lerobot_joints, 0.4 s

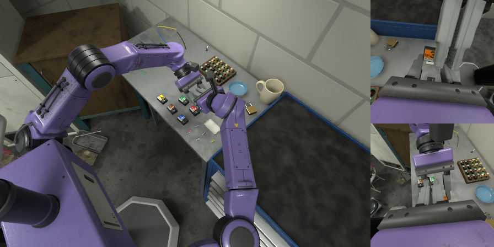R joints 85 15 104 72 95 62 -61, 583 133 184, 7 82 -56, 99 -2 11, 9. L joints 131 -7 -14 79 96 -90 75, 600 124 125, 6 -77 -64, -100 0 -9, 44. Torso joints 749. Camera 276 -250 824, 26 42 -87, 80 -60 -5
{"right_j1.pos": 84.7, "right_j2.pos": 15.1, "right_j3.pos": 104.1, "right_j4.pos": 72.0, "right_j5.pos": 95.3, "right_j6.pos": 61.6, "right_j7.pos": -61.5, "right_grip.pos": 10, "left_j1.pos": 130.8, "left_j2.pos": -6.9, "left_j3.pos": -13.9, "left_j4.pos": 79.2, "left_j5.pos": 96.5, "left_j6.pos": -89.6, "left_j7.pos": 75.2, "left_grip.pos": 47, "t1.pos": 748.7}

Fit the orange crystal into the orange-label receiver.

{"right_j1.pos": 92.8, "right_j2.pos": 11.0, "right_j3.pos": 96.2, "right_j4.pos": 69.2, "right_j5.pos": 88.9, "right_j6.pos": 68.4, "right_j7.pos": -55.5, "right_grip.pos": 0, "left_j1.pos": 130.8, "left_j2.pos": -6.9, "left_j3.pos": -13.9, "left_j4.pos": 79.3, "left_j5.pos": 96.5, "left_j6.pos": -89.6, "left_j7.pos": 75.2, "left_grip.pos": 36, "t1.pos": 748.6}
